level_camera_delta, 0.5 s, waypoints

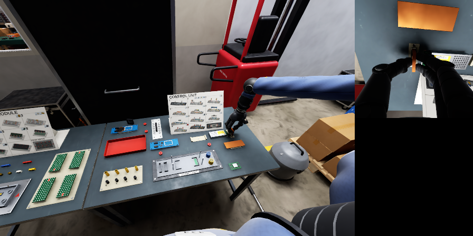R 405 727 651, -4 100 -1, -98 -4 -20, 4, tips 0 -13 176, 15 12 178, -15 13 178. Base. Head -12 43. Camera 782, 0 68 73, 100 0 0

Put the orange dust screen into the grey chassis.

R478452488500500500496t500507497i500494498m500495498 B500500500 E499500
